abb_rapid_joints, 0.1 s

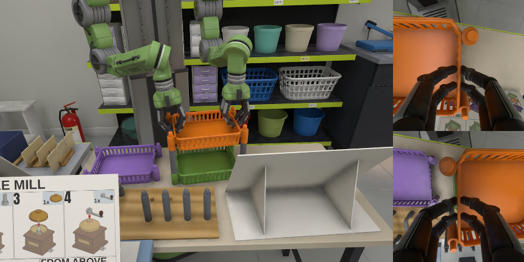R joints -27 -37 35 108 140 127 87, 300 -63 183, 4 11 -99, 24 96 12, 2, tips 18 -7 146, 18 11 146, -18 10 147, -18 -7 146. L joints -10 -29 37 101 128 138 33, 355 151 185, 1 0 -100, 26 97 0, 1, tips 18 7 147, 18 -10 146, -18 -10 147, -18 7 146. Torso joints 826. Base. Camera 1055 -283 613, -80 33 -50, 39 92 -3
T_ROB_R: MoveAbsJ [-26.8,-36.6,35.1,108.0,139.9,126.8,87.1], vmax, fine, tool0;
T_ROB_R: g_MoveTo 1.5;
T_ROB_R: Set_thumb [18.0,-6.9,146.1];
T_ROB_R: Set_index [18.4,10.6,146.5];
T_ROB_R: Set_middle [-18.4,10.3,146.8];
T_ROB_R: Set_ring [-18.4,-7.3,146.0];
T_ROB_L: MoveAbsJ [-9.8,-29.3,36.9,100.5,127.6,137.7,32.5], vmax, fine, tool0;
T_ROB_L: g_MoveTo 1.5;
T_ROB_L: Set_thumb [18.5,7.1,146.7];
T_ROB_L: Set_index [18.4,-10.4,146.5];
T_ROB_L: Set_middle [-18.4,-10.2,146.5];
T_ROB_L: Set_ring [-18.4,7.3,146.1];
Set_torso [826.0];
Set_base [0.0,0.0,0.0];

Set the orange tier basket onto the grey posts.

T_ROB_R: MoveAbsJ [-26.8,-36.6,35.1,108.0,139.9,126.7,87.2], vmax, fine, tool0;
T_ROB_R: g_MoveTo 14.9;
T_ROB_R: Set_thumb [18.1,-16.0,146.1];
T_ROB_R: Set_index [18.4,19.1,146.0];
T_ROB_R: Set_middle [-18.4,18.3,146.3];
T_ROB_R: Set_ring [-18.4,-16.3,146.0];
T_ROB_L: MoveAbsJ [-9.9,-29.3,36.9,100.6,127.6,137.6,32.6], vmax, fine, tool0;
T_ROB_L: g_MoveTo 15.2;
T_ROB_L: Set_thumb [18.5,16.6,146.7];
T_ROB_L: Set_index [18.4,-19.0,146.5];
T_ROB_L: Set_middle [-18.4,-18.8,146.5];
T_ROB_L: Set_ring [-18.4,15.9,146.1];
Set_base [-0.1,-0.1,0.0];
